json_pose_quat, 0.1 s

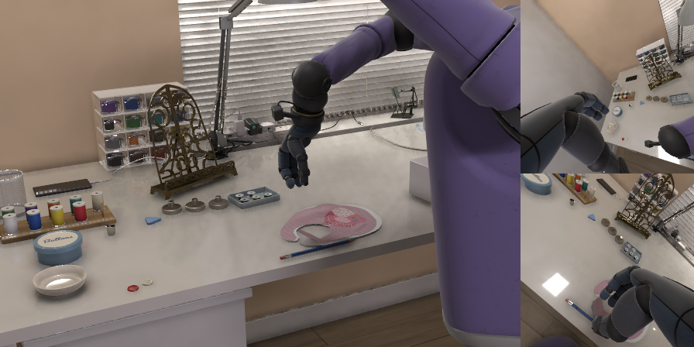R 500 -144 155, -27 26 -93, 66 -65 -37, 27, tips 17 19 106, 26 61 107, 7 61 107. L 473 -64 550, 0 0 -100, -100 0 0, 83, tips 17 11 104, 26 -92 107, 7 -92 107. Camera 91 1081 601, 35 -88 -32, -93 -36 -4
{"right": {"position": [0.500, -0.144, 0.155], "rotation": [0.176, -0.905, -0.380, 0.073], "gripper": 0.027, "thumb": [0.017, 0.019, 0.106], "index": [0.026, 0.061, 0.107], "middle": [0.007, 0.061, 0.107]}, "left": {"position": [0.473, -0.064, 0.550], "rotation": [0.000, 0.707, -0.707, 0.001], "gripper": 0.083, "thumb": [0.017, 0.011, 0.104], "index": [0.026, -0.092, 0.107], "middle": [0.007, -0.092, 0.107]}}

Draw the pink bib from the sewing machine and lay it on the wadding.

{"right": {"position": [0.490, -0.152, 0.131], "rotation": [0.186, -0.909, -0.365, 0.075]}}
